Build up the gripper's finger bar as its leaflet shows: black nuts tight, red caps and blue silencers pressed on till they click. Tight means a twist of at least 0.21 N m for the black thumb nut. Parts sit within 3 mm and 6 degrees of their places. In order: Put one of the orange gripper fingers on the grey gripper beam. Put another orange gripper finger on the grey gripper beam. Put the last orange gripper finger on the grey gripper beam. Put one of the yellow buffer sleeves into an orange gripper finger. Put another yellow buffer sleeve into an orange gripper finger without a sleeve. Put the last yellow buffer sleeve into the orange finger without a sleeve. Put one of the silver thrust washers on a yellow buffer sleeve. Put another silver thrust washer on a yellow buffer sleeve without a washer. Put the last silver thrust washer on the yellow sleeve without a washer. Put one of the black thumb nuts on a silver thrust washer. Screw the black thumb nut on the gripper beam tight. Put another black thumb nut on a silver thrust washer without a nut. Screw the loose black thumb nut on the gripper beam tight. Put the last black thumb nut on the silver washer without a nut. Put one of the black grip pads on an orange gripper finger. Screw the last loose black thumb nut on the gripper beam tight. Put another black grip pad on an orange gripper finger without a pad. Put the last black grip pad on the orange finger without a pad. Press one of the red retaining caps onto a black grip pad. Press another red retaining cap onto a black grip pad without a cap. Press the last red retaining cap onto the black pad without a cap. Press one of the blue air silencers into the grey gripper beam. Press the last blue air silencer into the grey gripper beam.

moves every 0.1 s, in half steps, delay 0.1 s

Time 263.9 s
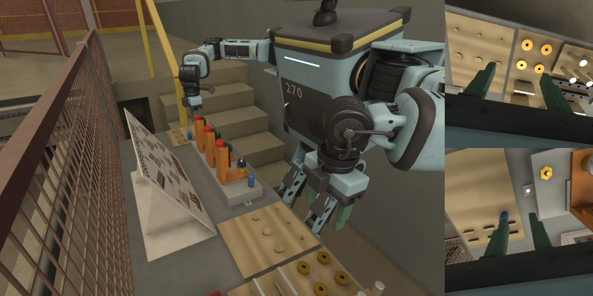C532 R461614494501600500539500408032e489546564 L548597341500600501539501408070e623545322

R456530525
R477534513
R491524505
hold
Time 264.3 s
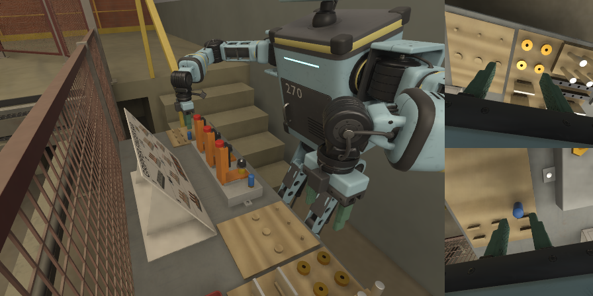C532 R454620498501600500539500408032e489548565 L548596340500600501539501408070e623545322

hold
hold
R502522499
R504546500
R503552501
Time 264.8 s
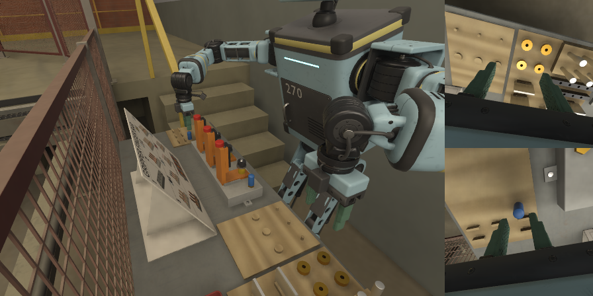C532 R455623498500600500539500408032e489550564 L548596340500600501539501408070e623545322

R500540500
R500524500
hold
hold
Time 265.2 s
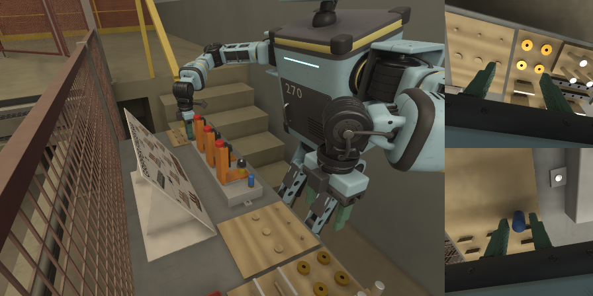C532 R455630498500600500539500408032e489553563 L548596340500600501539501408070e623545322

R500498500500500500468
hold
hold
hold
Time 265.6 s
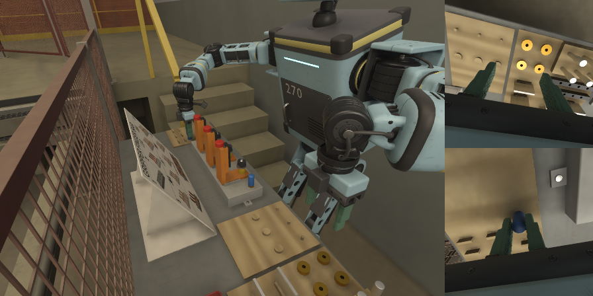C532 R455630498500600500539500408018e489553563 L548596340500600501539501408070e623545322

hold
hold
R500486500
R502470499e501482504
R510458494
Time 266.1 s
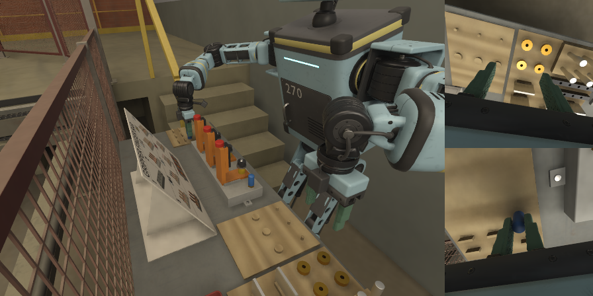C532 R455627498500600500539500408018e489551564 L548596340500600501539501408070e623545322

R524456484
R545462472
R564466460
R576466452500500500500
